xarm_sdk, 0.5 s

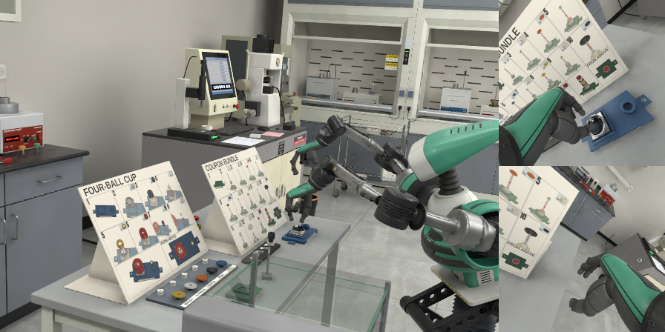R 498 -413 172, 1 0 -100, 81 -59 1, 51, tips 15 14 125, 24 79 126, 7 80 126, -10 40 66, -21 39 60. L 569 -146 74, 1 1 -100, -87 49 0, 10, tips 15 -29 125, 15 -65 126, 6 -44 74, -10 -40 66, -21 -39 59. Base. Camera 969 1602 612, -13 -97 -20, -99 11 7
right.set_servo_cartesian([497.9, -412.6, 172.0, 179.5, -0.5, 53.7])
right.set_gripper_position(448)
right.move_thumb(15.4, 13.7, 124.5)
right.move_index(23.5, 79.0, 125.7)
right.move_middle(6.5, 79.6, 125.5)
right.move_ring(-9.6, 39.9, 66.1)
right.move_little(-21.2, 39.4, 59.5)
left.set_servo_cartesian([569.0, -145.9, 74.1, -179.8, 1.0, -119.1])
left.set_gripper_position(88)
left.move_thumb(14.6, -29.2, 124.8)
left.move_index(14.9, -64.7, 125.9)
left.move_middle(6.2, -43.5, 74.2)
left.move_ring(-10.1, -40.3, 65.8)
left.move_little(-21.3, -39.5, 59.0)
base.move(0.0, 0.0, 0.0)

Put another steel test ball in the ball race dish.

right.set_servo_cartesian([497.8, -412.5, 172.1, 179.5, -0.5, 53.7])
right.set_gripper_position(446)
right.move_thumb(15.5, 13.5, 124.5)
right.move_index(23.5, 78.8, 125.7)
right.move_middle(6.5, 80.0, 125.5)
right.move_ring(-9.7, 40.2, 65.3)
right.move_little(-21.0, 39.4, 59.5)
left.set_servo_cartesian([630.5, -65.7, 97.4, -179.6, 0.7, -96.9])
left.set_gripper_position(89)
left.move_thumb(14.7, -29.0, 124.9)
left.move_index(14.6, -64.2, 125.8)
left.move_middle(5.7, -42.8, 73.9)
left.move_ring(-10.1, -40.1, 65.9)
left.move_little(-21.0, -39.5, 59.1)
base.move(0.0, -0.1, 0.0)
